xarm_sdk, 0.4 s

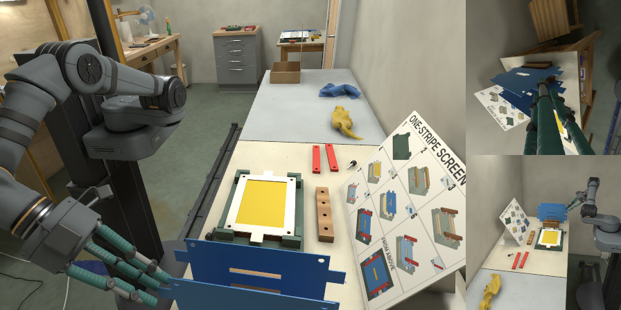R 359 -474 151, 71 6 -70, -60 -47 -65, 30. Base. Camera 577 -716 572, -22 83 -52, 98 21 -7
arm.set_servo_cartesian([359.3, -473.9, 150.9, -137.2, -17.3, -67.5])
arm.set_gripper_position(198)
base.move(0.0, 0.0, 0.0)

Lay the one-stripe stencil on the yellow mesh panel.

arm.set_servo_cartesian([373.3, -472.6, 137.8, -137.2, -17.8, -68.0])
arm.set_gripper_position(0)
base.move(0.0, -0.1, 0.0)
